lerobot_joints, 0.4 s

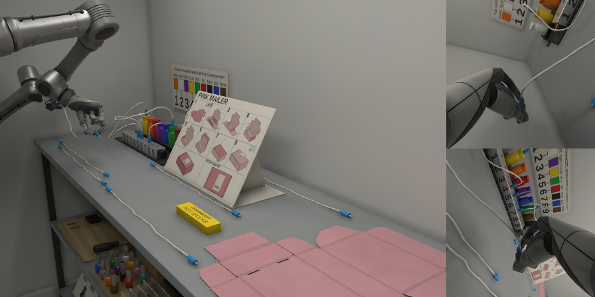R joints 102 15 -105 108 -117 98 -83, 476 -32 973, 6 -61 -79, 99 11 -1, 0, tips 18 39 122, 20 61 122, 7 49 67, -11 47 60. L joints -2 32 -11 137 -16 -92 8, 476 443 993, 12 61 -78, -99 0 -16, 0, tips 18 -40 122, 19 -63 123, 7 -48 68, -11 -46 60. Torso joints 789. Base. Camera -3 -1570 1361, 53 80 -28, 83 -55 -1
{"right_j1.pos": 102.3, "right_j2.pos": 15.0, "right_j3.pos": -104.8, "right_j4.pos": 107.7, "right_j5.pos": -116.7, "right_j6.pos": 98.1, "right_j7.pos": -82.8, "right_grip.pos": 0, "right_thumb_x.pos": 17.7, "right_thumb_y.pos": 38.6, "right_thumb_z.pos": 122.0, "right_index_x.pos": 20.1, "right_index_y.pos": 61.4, "right_index_z.pos": 122.2, "right_middle_x.pos": 7.0, "right_middle_y.pos": 48.6, "right_middle_z.pos": 67.4, "right_ring_x.pos": -10.9, "right_ring_y.pos": 47.3, "right_ring_z.pos": 59.6, "left_j1.pos": -1.8, "left_j2.pos": 32.0, "left_j3.pos": -11.0, "left_j4.pos": 137.2, "left_j5.pos": -15.7, "left_j6.pos": -92.5, "left_j7.pos": 7.8, "left_grip.pos": 0, "left_thumb_x.pos": 17.9, "left_thumb_y.pos": -39.7, "left_thumb_z.pos": 121.6, "left_index_x.pos": 18.8, "left_index_y.pos": -62.8, "left_index_z.pos": 122.9, "left_middle_x.pos": 7.1, "left_middle_y.pos": -48.2, "left_middle_z.pos": 67.9, "left_ring_x.pos": -10.7, "left_ring_y.pos": -46.1, "left_ring_z.pos": 60.2, "t1.pos": 789.3, "forward.pos": 0.0, "left.pos": 0.0, "turn_left.pos": 0.0}

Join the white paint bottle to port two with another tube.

{"right_j1.pos": 105.3, "right_j2.pos": 26.1, "right_j3.pos": -95.8, "right_j4.pos": 110.7, "right_j5.pos": -114.7, "right_j6.pos": 88.4, "right_j7.pos": -85.9, "right_grip.pos": 0, "right_thumb_x.pos": 18.8, "right_thumb_y.pos": 55.0, "right_thumb_z.pos": 114.9, "right_index_x.pos": 21.8, "right_index_y.pos": 46.4, "right_index_z.pos": 114.3, "right_middle_x.pos": 7.0, "right_middle_y.pos": 48.4, "right_middle_z.pos": 66.7, "right_ring_x.pos": -10.9, "right_ring_y.pos": 47.3, "right_ring_z.pos": 59.6, "left_j1.pos": 5.0, "left_j2.pos": 29.7, "left_j3.pos": -1.6, "left_j4.pos": 142.1, "left_j5.pos": -0.4, "left_j6.pos": -94.9, "left_j7.pos": 11.4, "left_grip.pos": 0, "left_thumb_x.pos": 18.9, "left_thumb_y.pos": -50.7, "left_thumb_z.pos": 117.6, "left_index_x.pos": 21.0, "left_index_y.pos": -52.6, "left_index_z.pos": 117.9, "left_middle_x.pos": 7.1, "left_middle_y.pos": -48.3, "left_middle_z.pos": 68.0, "left_ring_x.pos": -10.7, "left_ring_y.pos": -47.1, "left_ring_z.pos": 60.2, "t1.pos": 790.5, "forward.pos": 0.2, "left.pos": 0.2, "turn_left.pos": 0.0}
